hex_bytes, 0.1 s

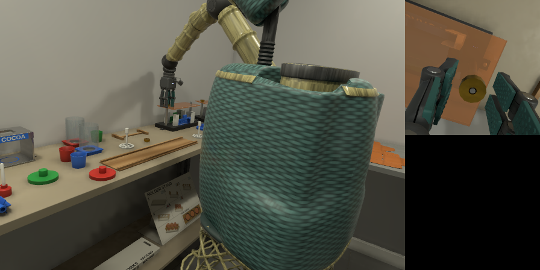R -175 256 1524, 1 100 0, -49 0 -87, 46. Base. Camera 404, 3 26 96, 99 -10 0

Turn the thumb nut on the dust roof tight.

8067FE7F180080080096B800800800
